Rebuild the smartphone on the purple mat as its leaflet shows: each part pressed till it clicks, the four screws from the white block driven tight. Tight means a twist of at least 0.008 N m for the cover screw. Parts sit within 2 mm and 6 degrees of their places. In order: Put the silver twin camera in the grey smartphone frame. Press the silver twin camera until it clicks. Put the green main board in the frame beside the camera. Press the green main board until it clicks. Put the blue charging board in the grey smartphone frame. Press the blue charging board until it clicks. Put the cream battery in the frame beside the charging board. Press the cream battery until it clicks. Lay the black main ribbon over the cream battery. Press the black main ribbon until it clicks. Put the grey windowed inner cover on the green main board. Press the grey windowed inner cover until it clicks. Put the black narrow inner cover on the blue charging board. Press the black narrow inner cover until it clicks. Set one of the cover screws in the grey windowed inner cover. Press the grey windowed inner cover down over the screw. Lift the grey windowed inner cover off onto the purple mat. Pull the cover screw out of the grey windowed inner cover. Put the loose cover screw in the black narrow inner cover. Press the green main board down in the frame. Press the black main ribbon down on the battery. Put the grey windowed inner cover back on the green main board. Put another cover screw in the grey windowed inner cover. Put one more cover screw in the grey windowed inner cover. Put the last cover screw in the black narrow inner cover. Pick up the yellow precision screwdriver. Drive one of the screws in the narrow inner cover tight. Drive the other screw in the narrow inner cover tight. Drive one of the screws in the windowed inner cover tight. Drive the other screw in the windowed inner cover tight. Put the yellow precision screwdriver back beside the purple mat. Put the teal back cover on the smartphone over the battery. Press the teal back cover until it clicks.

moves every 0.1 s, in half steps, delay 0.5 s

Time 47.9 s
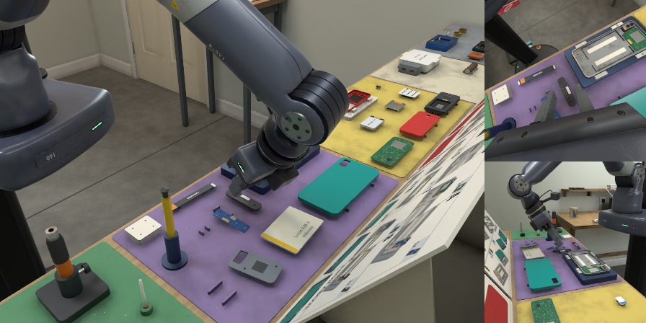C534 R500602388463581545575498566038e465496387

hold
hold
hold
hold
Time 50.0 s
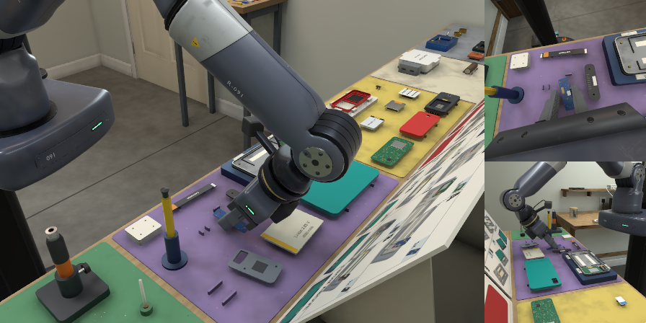C534 R495610378447578534552498586023e469506384

hold
R497498499500500500496
R497498499500500500496
R498500501500500500505
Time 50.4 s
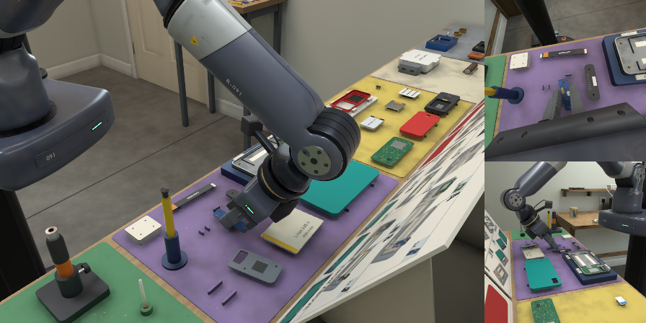C534 R495610378448579534552498586018e469506384

R498500501
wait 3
R498500501
hold
hold
R498496501
R498494501
R498490501
R498486501500498500500
R495484504500492500500
R492486507499482498500
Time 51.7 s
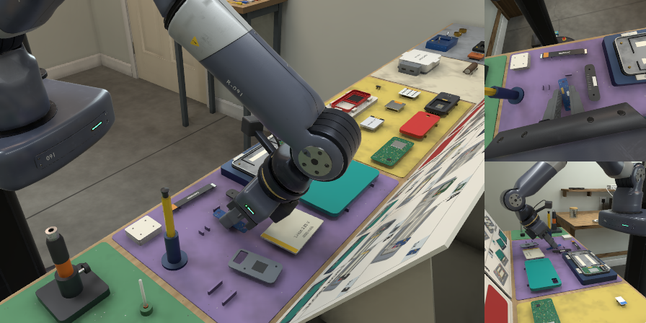C534 R495610378448578534552498586018e469506384

R487486513499462498500
R483482518499442498500
R481482525497426497500
R482484527498418494500
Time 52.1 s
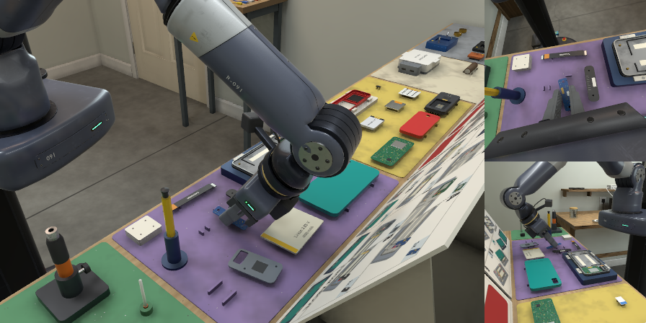C534 R495608379447578533551498586018e469505384

R485486530501416496500
R489486531501416496500
R494488534501416496500
R499490534503416495500
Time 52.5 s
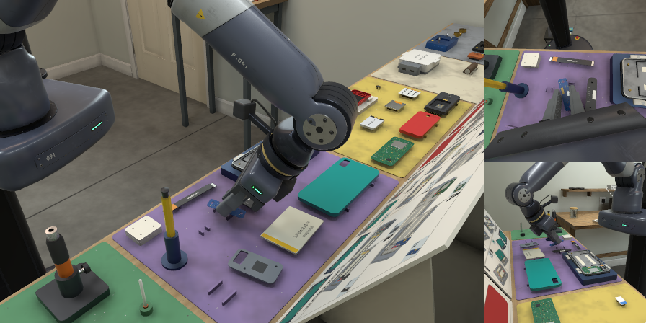C534 R492605381441579518525497597018e469500391

R502492533503414495500
R509492533503414495500
R513494532503416497500
R516498530506416498500
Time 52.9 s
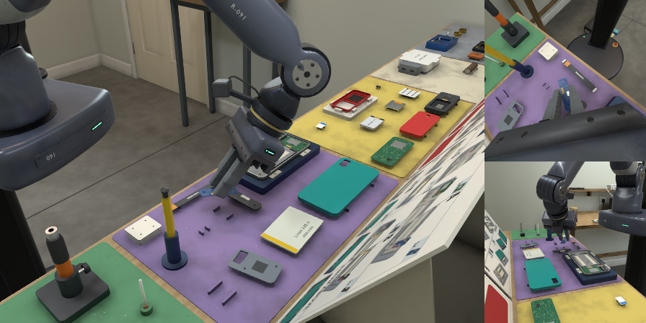C534 R489602388446581480462498593018e467490407

R523500530506414498500
R527500529506414498500
R530502528506416500500
R532504525504416501500
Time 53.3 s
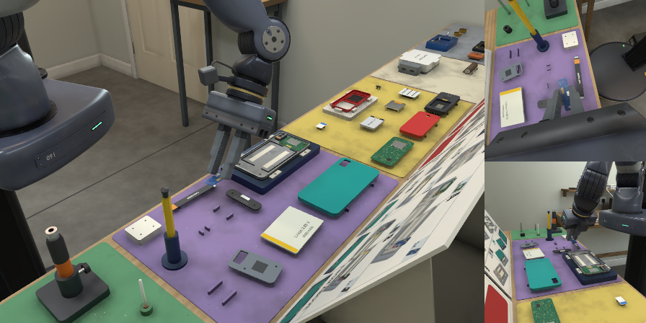C534 R490601395472583453413499550018e461481421

R530506522504422501500
R529508518504430501500
R522508510504450501500
R512506504503472501500
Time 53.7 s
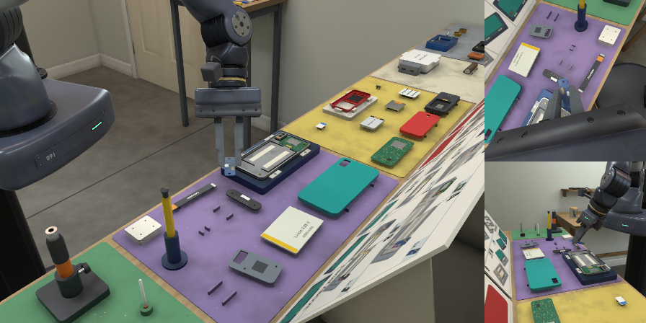C534 R495601402506585448401499487018e454475427

R505502503502488499500
hold
hold
hold
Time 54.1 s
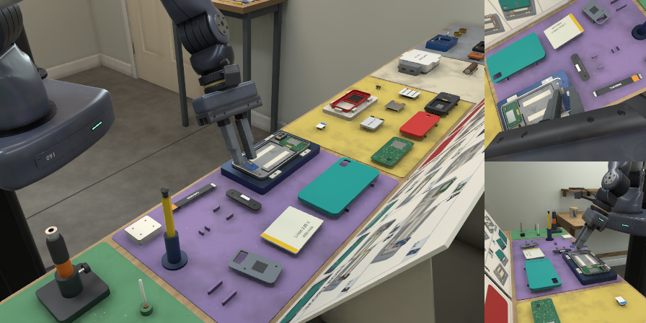C534 R502602407533587463426499433018e452473425

hold
hold
hold
R499498496
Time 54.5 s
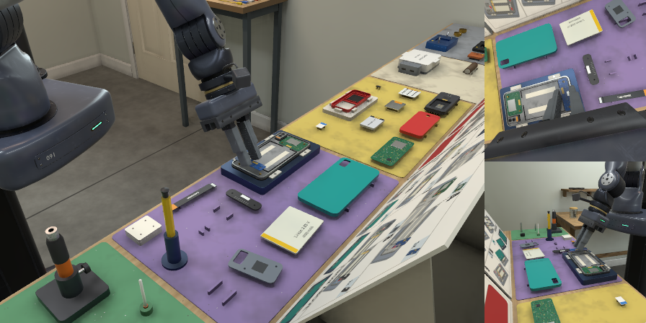C534 R504603408537588469436500423018e452473423

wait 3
R498502501
R498504501
R497506499
R497508499
R497506499
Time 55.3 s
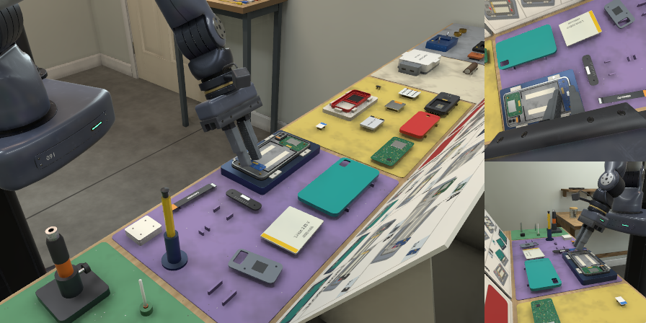C534 R504603408537588469435500424018e452473423

hold
R499500498
hold
R497500499
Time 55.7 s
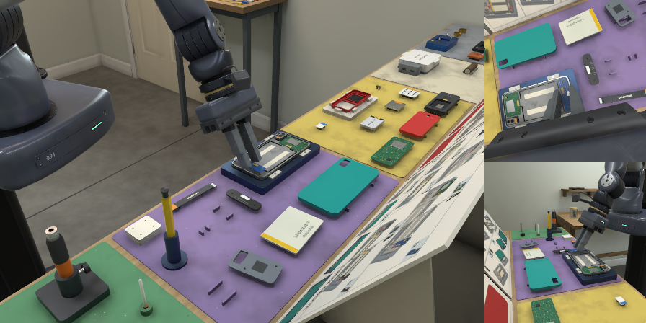C534 R504604408537588469435500424018e453473423

hold
hold
R498500501500502500515
R498498501500502500506
R499498498
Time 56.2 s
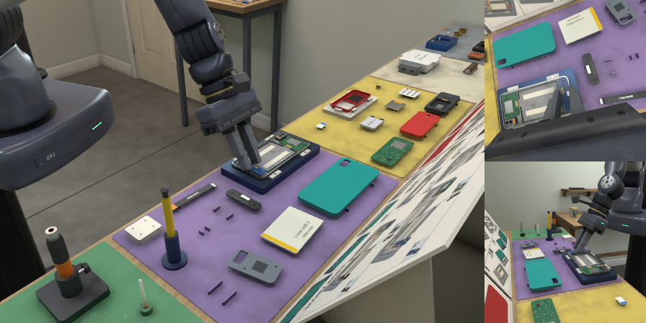C534 R504605408537588469435500424018e454474423

hold
hold
R498498501
R498496501
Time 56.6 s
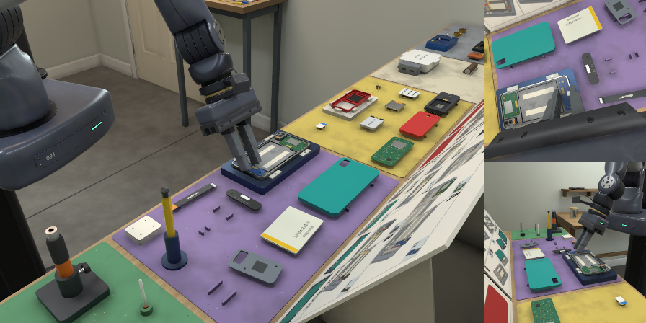C534 R504605408536588469435500424023e454474424

R497494499
R497494499
hold
hold
R499498498500500500496
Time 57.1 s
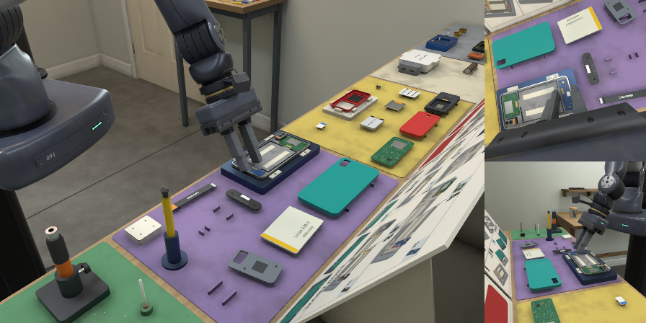C534 R504605408536588469435500424024e454474424

hold
R499498498499500498496
R498498501499500498496
R498500501500500500500
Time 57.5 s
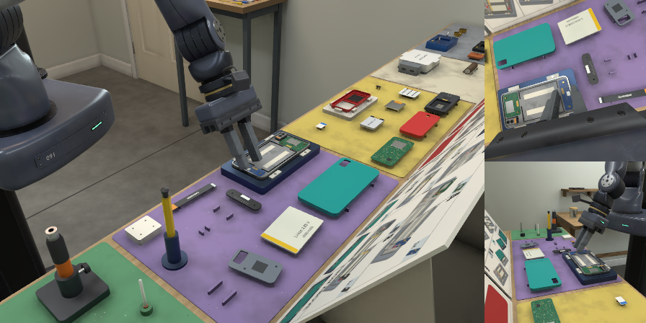C534 R504604408536588469435500424024e453474424

R499500498500498500496
hold
R497498499500500500497
hold
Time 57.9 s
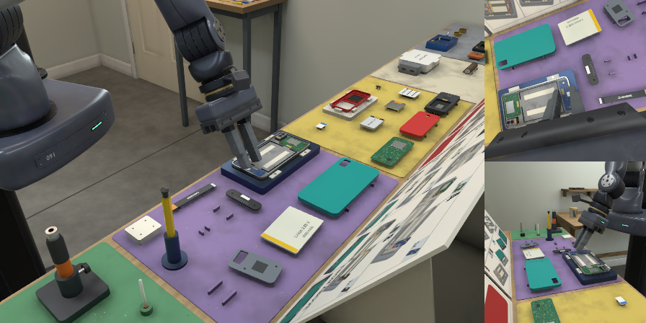C534 R504604408537587468435500424016e453473423

R498498501500500500497
hold
hold
hold
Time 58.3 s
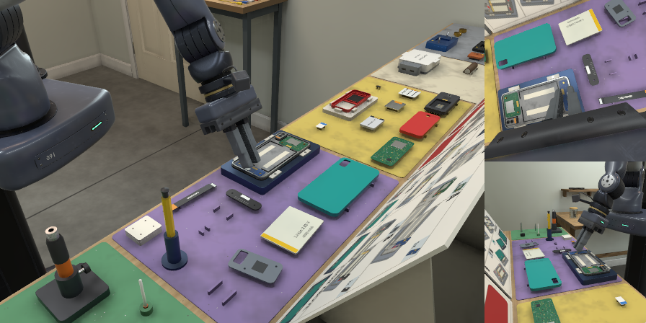C534 R504604408537587469435500424008e453474423

R499500498
R501502497
R503502497
R503502497
R501504497
R499504498
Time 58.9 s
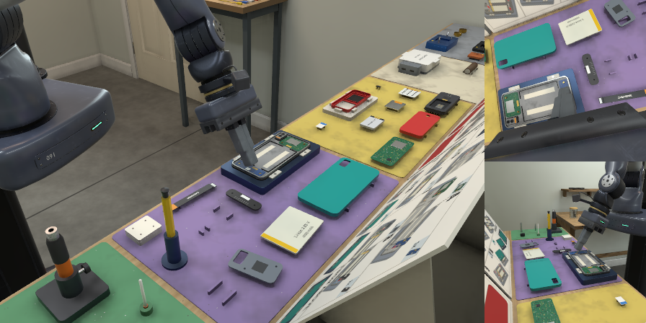C534 R504604408537587468435500424000e453473424

R499504498
hold
hold
hold
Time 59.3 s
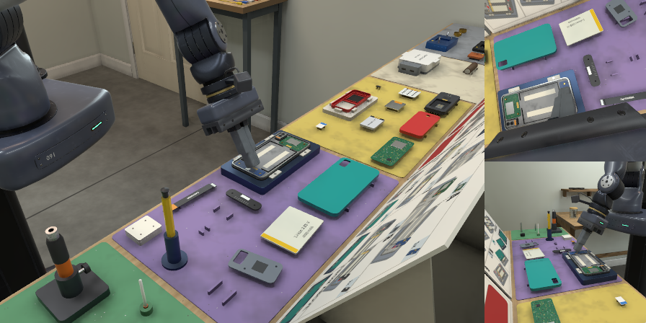C534 R505605408537587469435500424000e454474423

hold
R498502501
hold
hold
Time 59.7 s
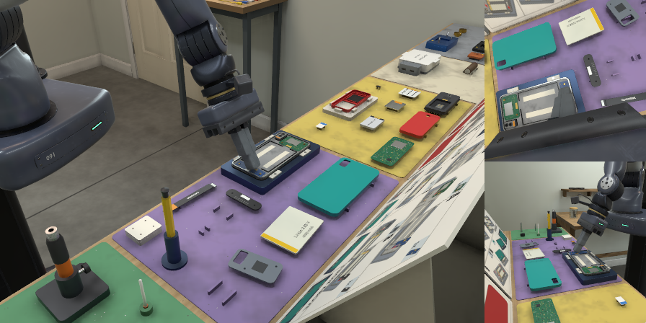C534 R505606407537587468435500424000e455475423

R497496499
R499492498500502500500
R501488496500506500500
R503488489500512500540
R508488472499532498540
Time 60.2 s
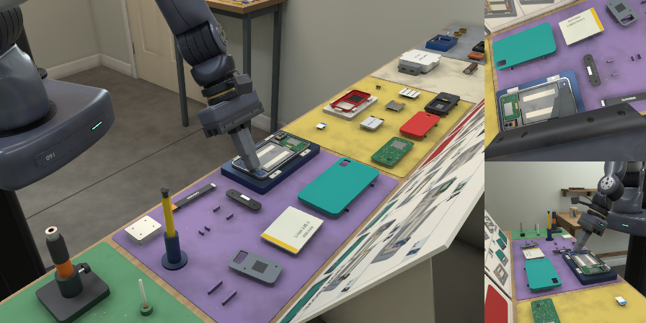C534 R505606407537587468435500424000e455475423

R515486455497552497540
R520490439495566497540
R523494429495576497540
R524496427496582499540
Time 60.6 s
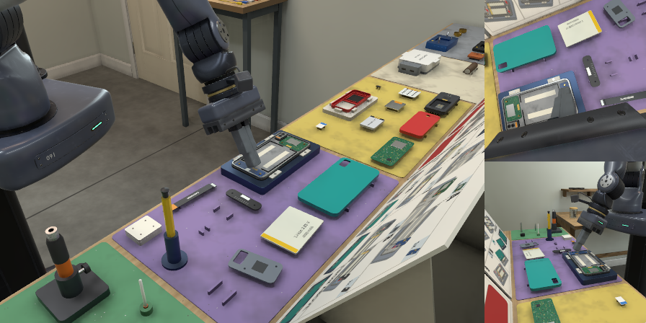C534 R505604407536587467433500426000e454474423

R524498427494584500540
R522500427494582500500
R521502430494578500500
R520502439494568500500
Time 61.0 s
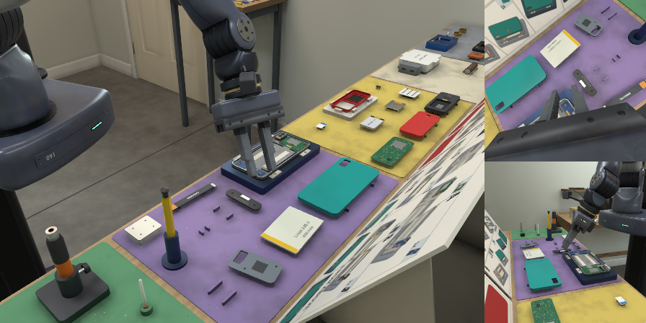C534 R509602396520586453408500460031e456476422

R515504449494558502500
R508504468496538501500
R504506482498520501500
R499502492500508500500
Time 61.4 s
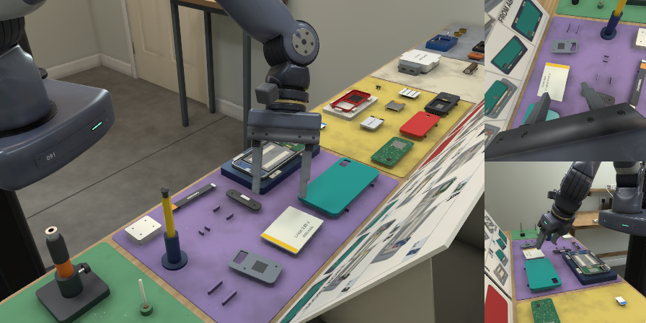C534 R515602380488584447402500522067e466487415

hold
hold
hold
hold
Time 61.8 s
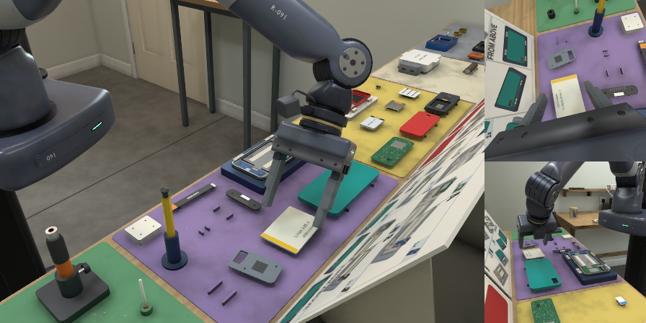C534 R518603371468582453417500556076e473499408

R498504501
R498510501
R497514499
R496518499
R496516499
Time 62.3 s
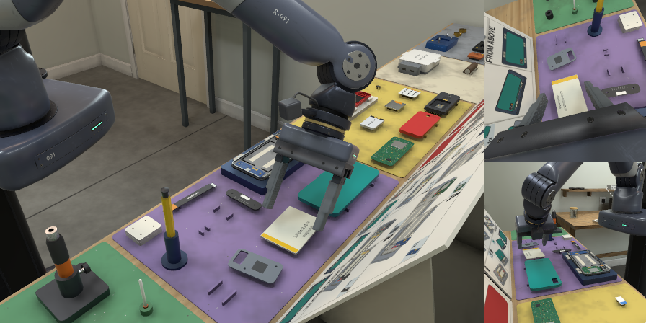C534 R518603370467582454418499558076e474501407

R498512501
R498508501
R498506501
hold
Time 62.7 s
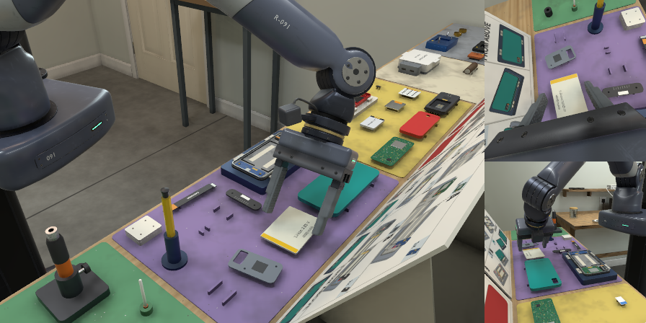C534 R518606370467582454418499558076e474502407

hold
R497498499499500498494
hold
R497498499500500500494
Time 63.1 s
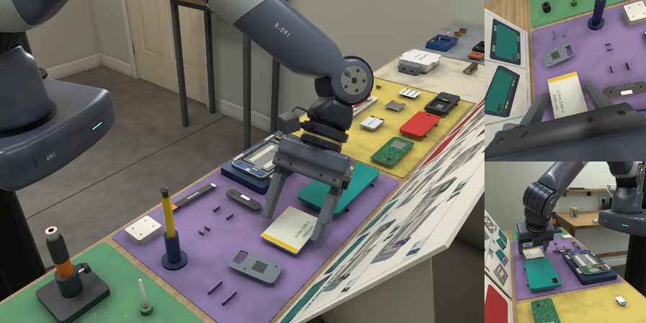C534 R518609371467582454418499558076e475504407

hold
R498500501500500500494
hold
hold
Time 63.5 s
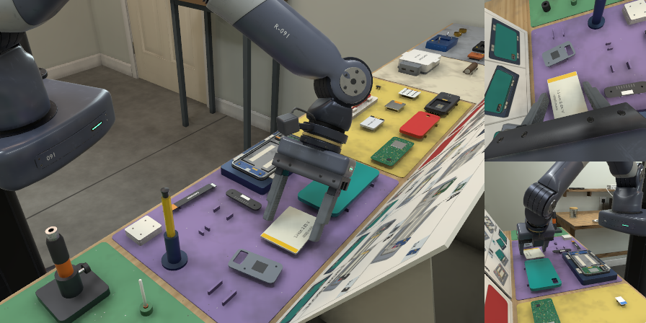C534 R518609371467582453418500558070e475504407

hold
R498496501500500500494
R498492501
R497488499
R497486499500502500500
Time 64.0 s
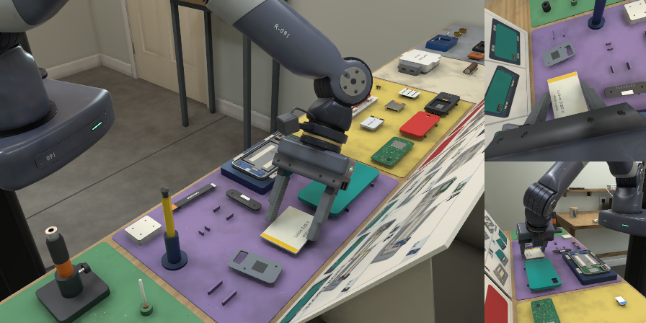C534 R518609371467582453418500558063e475504407

R492486501500508500500
R484486503500516500500
R466484507500536500500
R451482512500556500500
R445484518500570500500
R441486526500580500500
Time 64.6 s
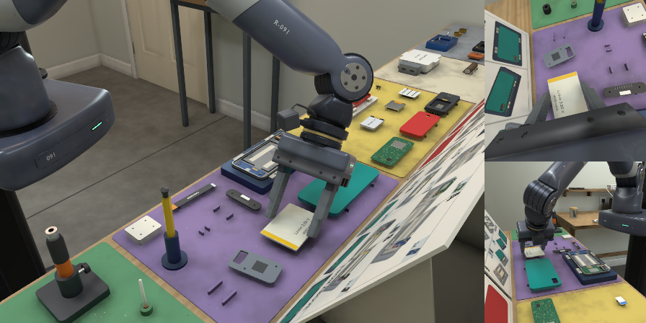C534 R518607371467582453419500558062e475503407

R445486531500584500500
R451488535502586499500
R456490540502586499500
R463490542500586500500
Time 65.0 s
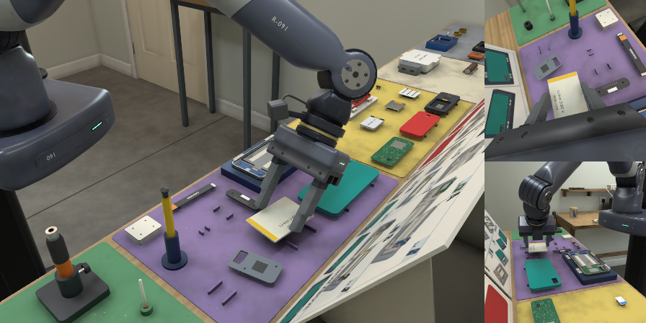C534 R511604372456582464437500578062e474501404

R473490547500586500500
R482492548502584499500
R491494549502584499500
R501496552502586499500
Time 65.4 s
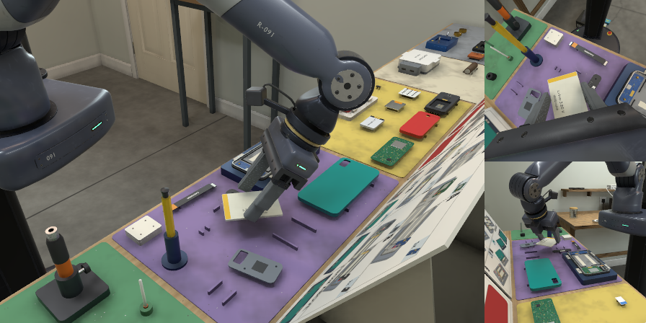C534 R500602379443582496494500600062e471499398

R510498556500586500500
R516498556499584498500
R525500555499584498500
R531500555500586500500
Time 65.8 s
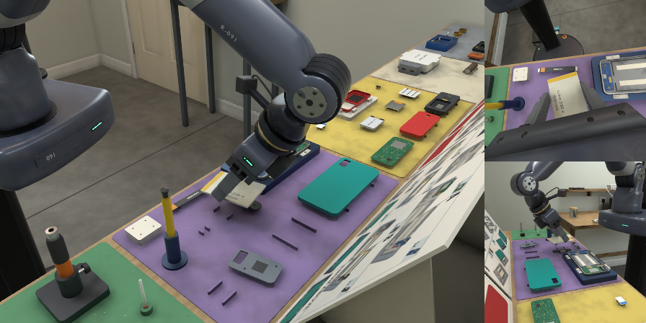C534 R494600389452582531555500583062e465493392

R539502554500584500500
R545504554499582498500
R548506549499578498500
R545508542499568498500
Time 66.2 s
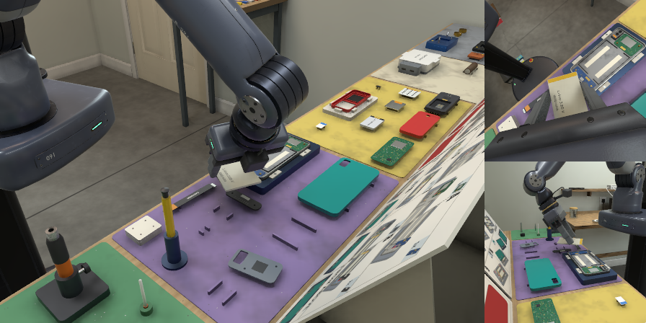C534 R496600401481582554594500533062e458486390

R533506529499550498500
R518504515499528498500
R508502506500514500500
R503500501500504500500
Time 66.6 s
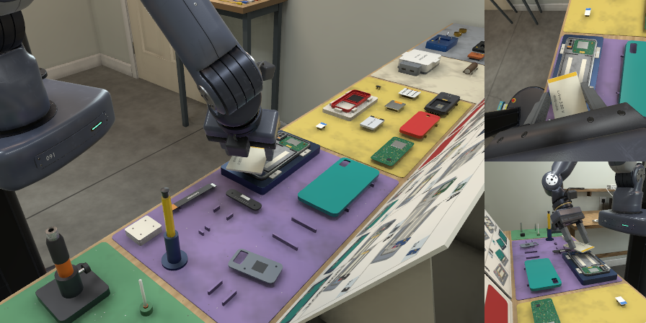C534 R505601413516582555595501470062e455479396

hold
hold
hold
R499500503
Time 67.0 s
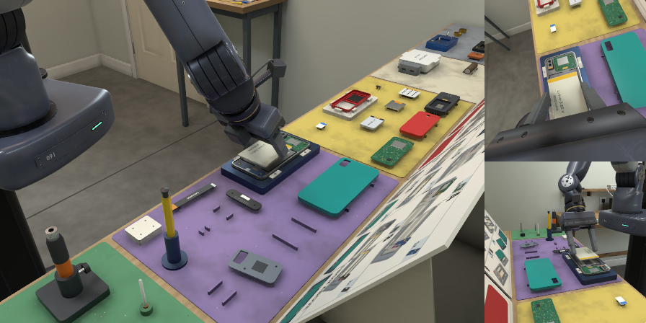C534 R512602420536582544577500437062e455478402

R502502506
R504506507
R504506507
R504506505502500499500
R501506502
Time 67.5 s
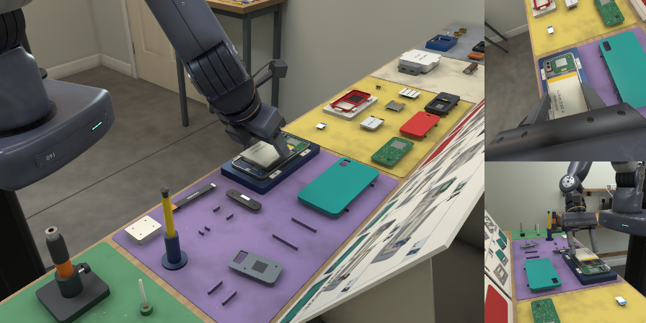C534 R513602420537582544576500435062e455478403

R498504501
R498502501
hold
hold
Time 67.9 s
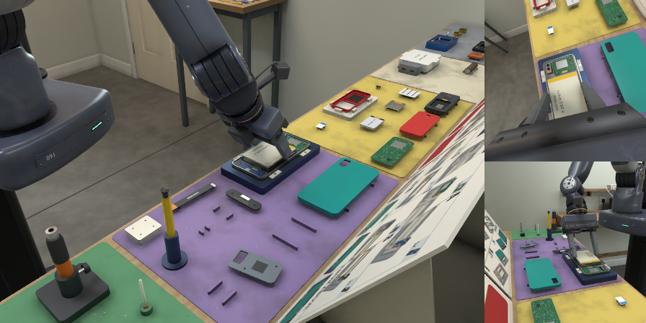C534 R514604421537582544576500435062e457479404

hold
R497498499500500500515
R497498499500500500506
hold
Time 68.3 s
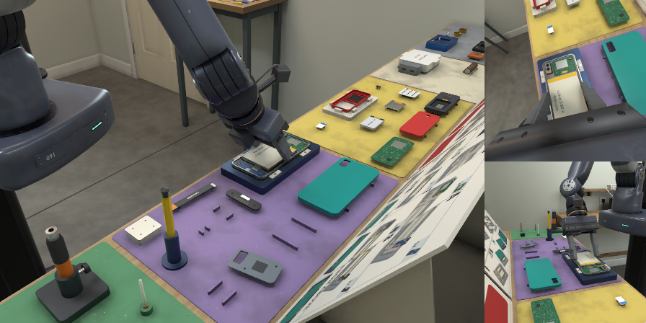C534 R514605422537582544576501435062e458480403

hold
R500500500500500500494
R500500500500500500494
R497498499
hold
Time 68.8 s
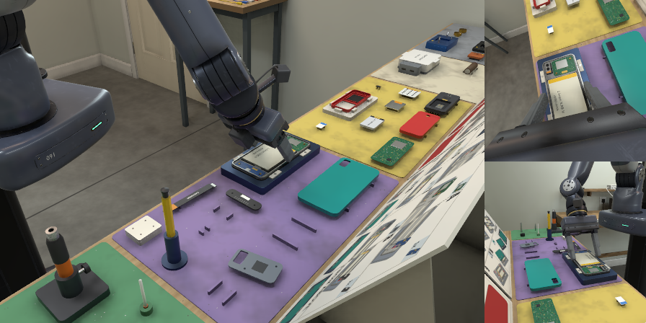C534 R514605422537582544576501435077e458480403

hold
R498496501
R498492501
R498492501
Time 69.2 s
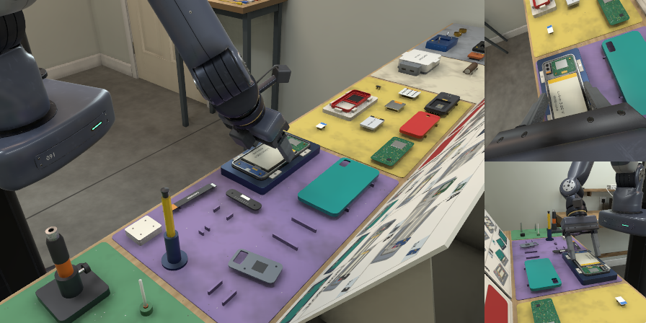C534 R514605422537582544576501435069e458480403

R498494501
hold
hold
R499498498500500500494
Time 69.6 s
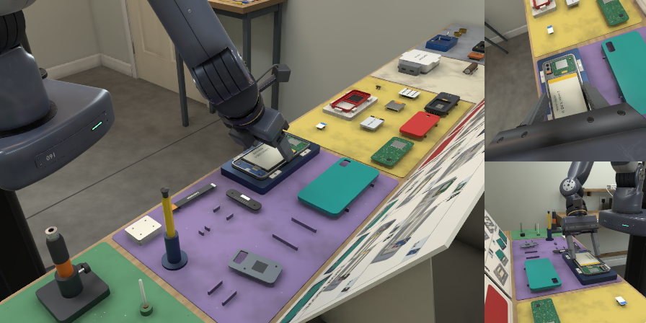C534 R514604422537582544576501435069e458480403

hold
R497498499500500500494
R498498501500500500494
hold
R497500499500500500494
